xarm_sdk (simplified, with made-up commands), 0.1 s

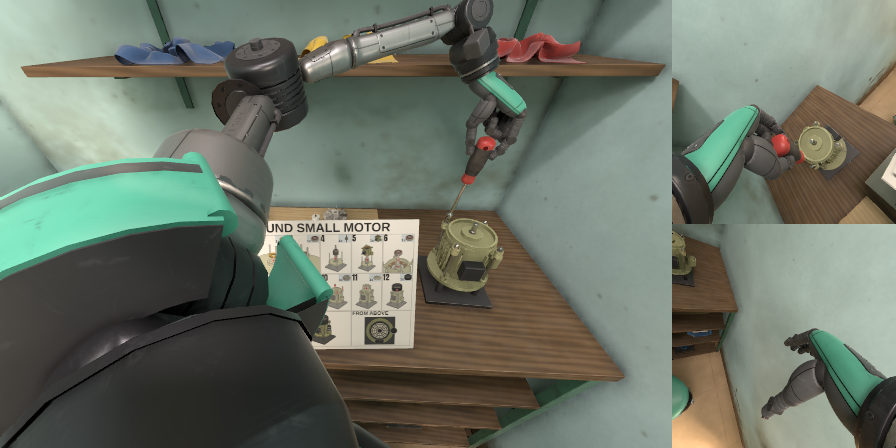R 260 -376 481, 0 0 -100, 99 14 0, 96, tips 15 -12 123, 21 106 124, 4 106 125, -13 107 122, -28 104 102. L 545 298 387, -4 4 -100, -61 79 5, 14, tips 12 -26 124, 15 -66 125, 7 -45 63, -10 -43 56, -22 -42 51. Base. Head 57 39. Camera 52 72 580, 42 65 -63, 84 -55 -1
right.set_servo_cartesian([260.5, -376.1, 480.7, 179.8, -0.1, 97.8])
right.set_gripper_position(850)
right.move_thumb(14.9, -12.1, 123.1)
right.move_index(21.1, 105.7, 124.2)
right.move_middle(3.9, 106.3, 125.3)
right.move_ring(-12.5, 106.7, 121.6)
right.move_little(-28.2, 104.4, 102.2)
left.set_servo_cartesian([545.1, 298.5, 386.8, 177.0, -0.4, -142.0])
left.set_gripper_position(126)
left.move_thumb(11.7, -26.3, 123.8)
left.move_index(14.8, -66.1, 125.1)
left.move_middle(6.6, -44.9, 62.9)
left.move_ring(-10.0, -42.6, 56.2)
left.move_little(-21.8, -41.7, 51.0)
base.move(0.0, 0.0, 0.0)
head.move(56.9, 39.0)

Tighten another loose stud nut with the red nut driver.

right.set_servo_cartesian([258.9, -376.1, 481.0, 179.8, -0.1, 97.8])
left.set_servo_cartesian([544.0, 297.7, 395.1, 178.8, 0.0, -131.3])
left.set_gripper_position(0)
left.move_thumb(18.2, -64.1, 108.0)
left.move_index(21.9, -30.0, 107.2)
left.move_middle(6.5, -45.2, 63.4)
left.move_ring(-10.1, -42.7, 56.0)
left.move_little(-21.5, -41.7, 50.9)
base.move(0.1, 0.0, 0.0)
head.move(56.8, 39.0)
